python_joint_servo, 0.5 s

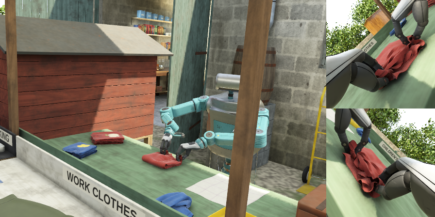R joints 84 36 -81 97 24 -41 58, 675 -80 19, 39 18 -90, 81 39 43, 0, tips 16 44 122, 21 56 125, 4 55 124. L joints 90 33 -89 95 22 -41 66, 676 56 22, 39 -18 -90, -81 40 -43, 3, tips 17 -40 123, 21 -59 125, 4 -57 125. Torso joints 167. Base. Camera 2073 1305 718, -69 -70 -20, -72 69 6
right.servo_j([1.457, 0.635, -1.418, 1.692, 0.413, -0.718, 1.005])
right.gripper.move(0.000)
right.move_thumb(0.016, 0.044, 0.122)
right.move_index(0.021, 0.056, 0.125)
right.move_middle(0.004, 0.055, 0.124)
left.servo_j([1.569, 0.576, -1.559, 1.666, 0.383, -0.718, 1.144])
left.gripper.move(0.003)
left.move_thumb(0.017, -0.040, 0.123)
left.move_index(0.021, -0.059, 0.125)
left.move_middle(0.004, -0.057, 0.125)
torso.move(0.167)
base.move(0.000, 0.000, 0.000)

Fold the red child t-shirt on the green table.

right.servo_j([1.404, 0.727, -1.415, 1.945, 0.307, -0.856, 1.110])
right.move_thumb(0.018, 0.063, 0.113)
right.move_index(0.020, 0.040, 0.118)
right.move_middle(0.005, 0.050, 0.122)
left.servo_j([1.522, 0.660, -1.553, 1.920, 0.285, -0.875, 1.233])
left.gripper.move(0.000)
left.move_thumb(0.018, -0.062, 0.113)
left.move_index(0.020, -0.041, 0.118)
left.move_middle(0.005, -0.050, 0.121)
